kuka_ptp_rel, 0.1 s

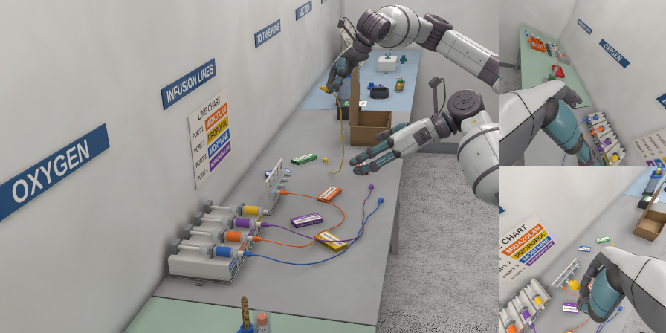R joints 150 51 -96 110 -93 90 -32, 740 -179 413, 40 52 -75, 28 -85 -44, 0, tips 24 47 134, 28 65 136, 9 56 79. L joints 83 64 -27 144 43 -98 143, 638 268 380, 75 -49 -44, -46 -87 18, 119, tips 21 13 152, 30 -130 154, 6 -130 154. Torso joints 411. Base. Camera 720 1641 907, 15 -91 -38, -99 -14 -7

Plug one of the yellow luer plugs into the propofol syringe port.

R: PTP_REL {A1 -1.56, A2 -2.14, A3 -0.46, A4 -1.06, A5 0.37, A6 -0.60, A7 2.83}
L: PTP_REL {A1 -0.21, A2 0.08, A3 -0.02, A4 0.05, A5 -0.09, A6 0.12, A7 0.07}
SET_torso({t1 1.0})
